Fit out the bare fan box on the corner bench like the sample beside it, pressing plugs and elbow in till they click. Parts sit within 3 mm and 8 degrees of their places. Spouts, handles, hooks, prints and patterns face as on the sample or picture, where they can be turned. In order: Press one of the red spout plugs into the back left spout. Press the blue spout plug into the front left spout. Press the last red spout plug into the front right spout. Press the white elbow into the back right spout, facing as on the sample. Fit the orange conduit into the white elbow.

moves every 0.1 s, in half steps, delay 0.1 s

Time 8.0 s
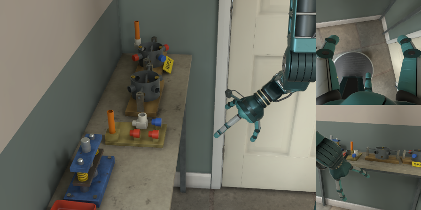C531 R555705560460584536574507567148t500416653i573542653m427542653e584618499

hold
B502500496
B508500487
B515500474
B522499461
B529499450
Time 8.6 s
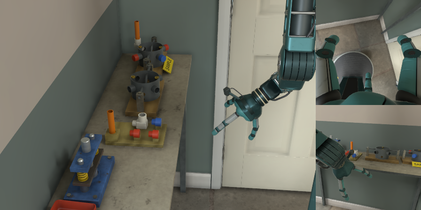C531 R553705566462584539579507561148t500416653i573542653m427542653e578618503

B535498441
B539498434
R501500503 B542497428
B544497425
B544497424
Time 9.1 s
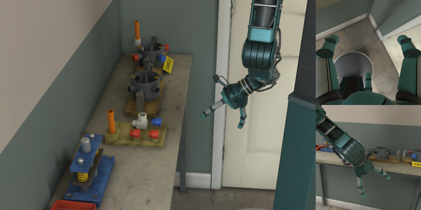C531 R549705591473584548592507539148t500416653i573542653m427542653e557618524

B544497426
B542497429
B538497435
B533498443
B528498454
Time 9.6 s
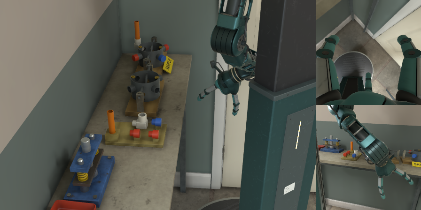C531 R552706616487584553599507514148t500416653i573542653m427542653e543618549

B522499464
B515499476
B507499489
R499500497
hold
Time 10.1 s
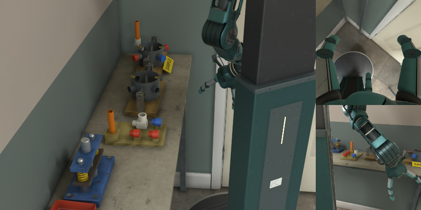C531 R554706624491584553600507507148t500416653i573542653m427542653e539618558

hold
hold
R499500502
hold
hold
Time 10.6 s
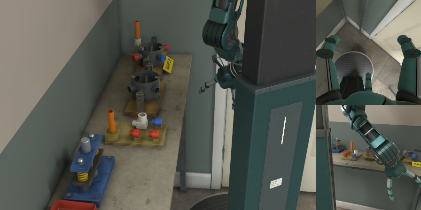C531 R554705624491584554600507507148t500416653i573542653m427542653e539618557

hold
R517476511491506507500t500504500i497498500m503498500 B500500500
R532452523480514512500t500509500i492495500m508495500
R529440524475512514500t500512500i490494500m510494500
R514438519473504513500t500510500i491495500m509495500
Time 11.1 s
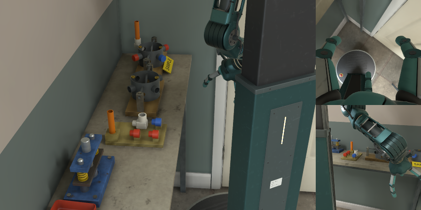C531 R558697627488589544599514499134t500424653i565538653m435538653e542619559

R494436510473494509500t500507500i491495500m509495500
R473434502472484506500t500505500i491495500m509495500
R452432492471472503500t500505500i491495500m509495500
R435434485472464500500t500506500i491495500m509495500
R420440485483464500500t500507500i491495500m509495500
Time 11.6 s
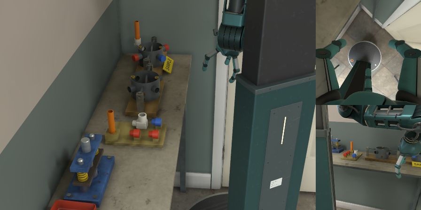C531 R549679626480597516597518513108t500435653i552530653m448530653e553621558

R408446487494466504500t500508500i490494500m510494500
R405448486500468504500t500508500i490494500m510494500
R403448483502470505500t500508500i490494500m510494500
R406450477504470506500t500508500i490494500m510494500
R409452470507470505500t500508500i489494500m511494500
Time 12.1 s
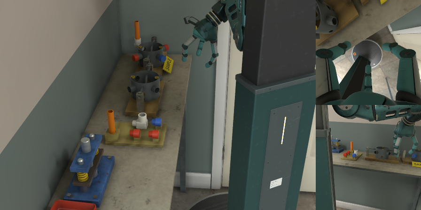C531 R524665621475597508589520541078t500447653i538522653m462522653e565621559

R410454460509470506500t500509500i489494500m511494500
R412456450509470506500t500512500i490494500m510494500
R417464439509468506500t500512500i495497500m505497500
R420472430509468506500t500513500i496498500m504498500
R428482422509470506500t500503499i497498499m503498499
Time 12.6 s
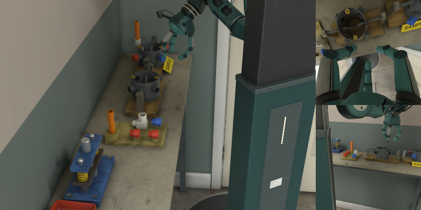C531 R501654606470595508573517567049t500463653i527515653m473515653e573622567

R433490415509470506500t500507498i489494496m511494496
R444496409509470506500t500503500i499500500m501500500
R452500404509470506500
R461502398509470506500i504502501m496502501
R469504395507470505500t500502500i503502500m497502500
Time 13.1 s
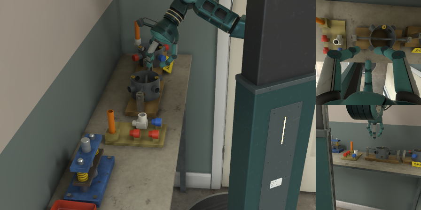C531 R486652580465593507551512585041t500468653i524514652m476514652e576622576

R474504393509470506500
R476502393511470504500
R480502393511470504500
R484502399511472504500
R490502438506482502500
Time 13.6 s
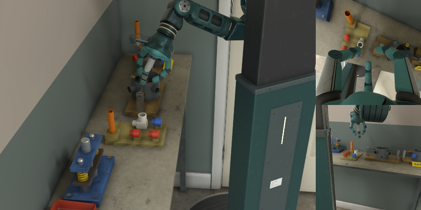C531 R481652551460591507525504597043t500470652i526515652m474515652e568623581

R496500479502494501500
R500500500
hold
hold
hold
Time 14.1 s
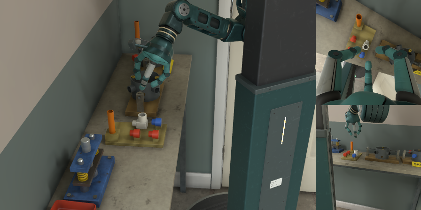C531 R480652549460591506523503597043t500470652i526515652m474515652e567623581

R510524487488508497500
R519546475477518493500
R523552470471522491500
R523550470472522489500
R523552470474522490500
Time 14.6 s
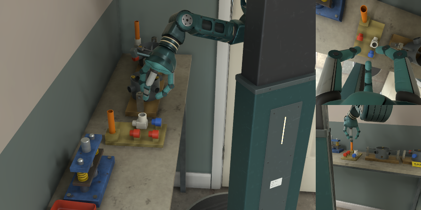C531 R485663542466594494538519591043t500470652i526515652m474515652e572623583

R523552468474520490500
R523554470475520488500
R520554471477520489500
R514554475478518489500
R510550480482514491500
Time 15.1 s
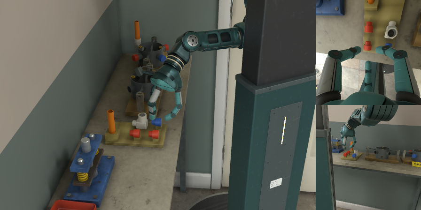C531 R490678534474594479556533576043t500470652i526515652m474515652e576622585

R504530489491508494500
R501510496
hold
R500500500
R500502500
R497516497
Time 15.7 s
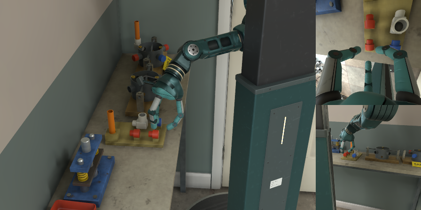C531 R491682532475594476560534572043t500470652i526515652m474515652e575622585

R495528496
R496532494
R496530494
R495524496
R496516499
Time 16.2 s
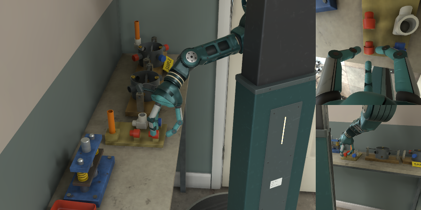C531 R490689531475594476560534573043t500470652i526515652m474515652e572623584

R498508499
hold
hold
Rt500503500i498499500m502499500
Rt500508500i494496500m506496500
Rt500512500i490495500m509495500
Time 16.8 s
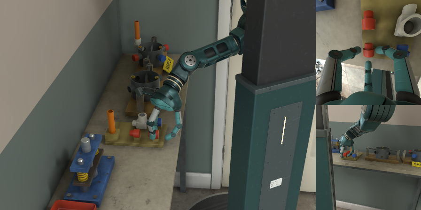C531 R490691531475594476560534573038t500473652i524514652m476514652e572623584

Rt500512500i490494500m510494500
Rt500501500i499499500m501499500
Rt500510494i486492492m510494494
Rt500520488i474485483m520489486
Rt500527484i467481476m527484479
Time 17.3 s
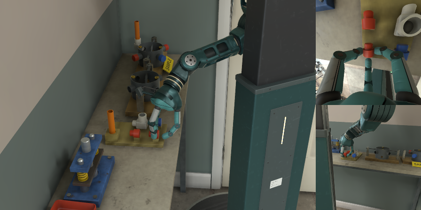C531 R490691531475594476560534573021t500478652i520512652m490506647e572623584

R500498500m519489485
R500486500t500527485i466481476m514492491
R500472500t500522489i472484483m508496496
R500462500t500520491i475485485m505497498
R500458500
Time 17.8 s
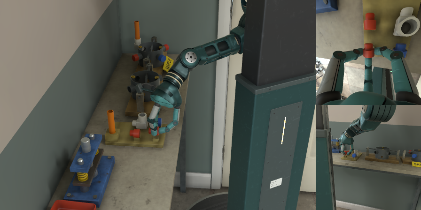C531 R490686531475594476560534573016t500479652i520512652m495503645e573623584

R500472500i475485485
hold
hold
hold
R495466507505482509500
R492436514512462518500i475484485
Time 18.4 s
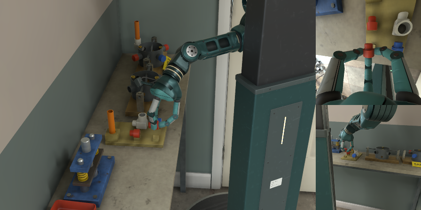C531 R490681531475594476558534574017t500479652i520512652m495503645e574623584

R487440521518448524500i475484485
R483460526522442526500t500523488i472482482m508496495
R480474529526440527500t500525486i470480479m511494492
R477486532528442526500t500528484i467479476m514493490
R476492533529442524500i467479475
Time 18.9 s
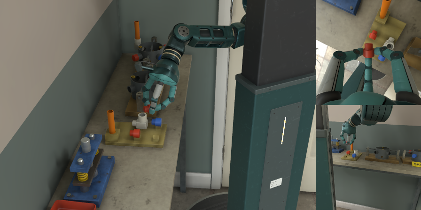C531 R485669538464591479507525597016t500479652i520512652m495503645e571623581

R479496532530442523500t501525487i470480479m511494493
R480498533532442523500t501520491i476483485m505498498
R478500534533442524500t501520490i476483484
R478500534534442522500t501520490i476483484m505498497
R478500534537444521500t501520490i476483485
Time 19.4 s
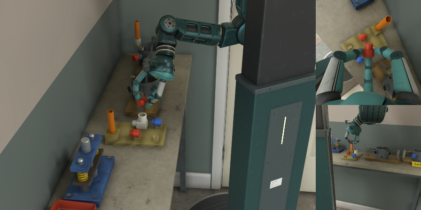C531 R479668547454587483452492588017t500479652i520512652m495503646e561624579

R479500532539446522500t501522489i474482483m507497496
R479500532539446522500t501520490i476482484m505498497
R479500532539446520500t501520490i476482484m505498497
R478500534539446520500t501520490i476482484m505498497
R478500534542446519500t501523488i473480482m508496495
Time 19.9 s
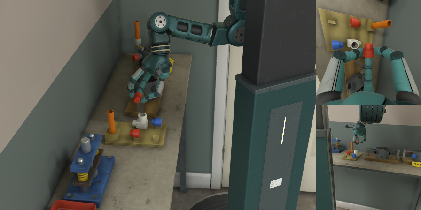C531 R473668556444582487423454544017t500479652i520512652m495503645e555623578

R479502532543448517500t501520490i476482484m505498497
R477500532543448515500t501523488i473480481m508497495
R476498533547448512500t501525486i470478478m511495493
R478498534549450507500t501528484i468477475m513493491
R479500532548450500500t501528484i468477475m513494491
